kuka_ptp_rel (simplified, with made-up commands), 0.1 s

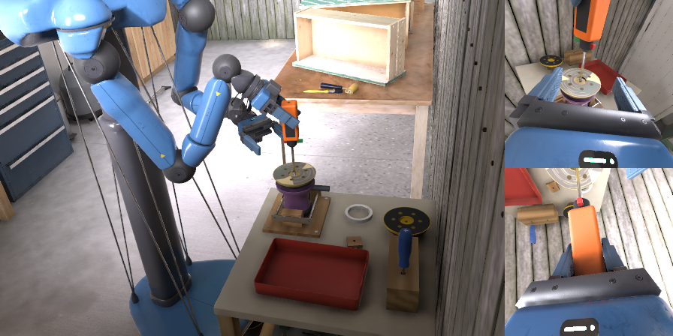R joints -36 17 136 -10 -107 7, 487 38 1130, 68 29 -68, -39 92 0, 46. L joints -21 -36 138 19 -23 161, 398 61 1023, 86 -47 -17, -48 -88 0, 94. Torso joints 684. Base. Camera 1063 -1038 1720, -48 71 -51, 86 50 -11

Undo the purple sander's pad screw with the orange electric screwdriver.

R: GRIP(36.4)
